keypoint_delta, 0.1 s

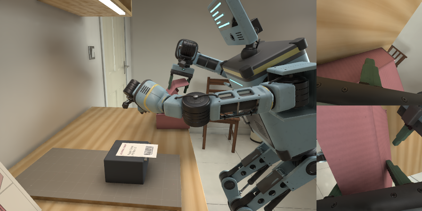R 102 204 988, -22 97 -2, -97 -22 0, 75. L -37 312 970, 33 65 68, -10 -69 72, 0. Base. Camera 1228, 0 29 96, 100 -1 0

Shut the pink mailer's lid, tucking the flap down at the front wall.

R504529500466500503489489501 L497502500501500500501500500 B500500500
